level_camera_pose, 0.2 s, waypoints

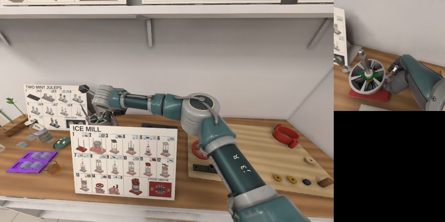R -288 383 450, -41 91 1, 20 8 98, 21, tips 15 20 124, 15 69 125, 7 43 71, -10 40 62, -21 39 56. Base. Head 3 37. Camera 570, 0 61 79, 100 0 0
R428596362459591501520508598021t500500500i500500500m500500500r500500500l500500500 B500500500 E500500

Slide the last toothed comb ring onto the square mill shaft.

R434591362459591501521508598021t502501501m499501503r500500502l500500501
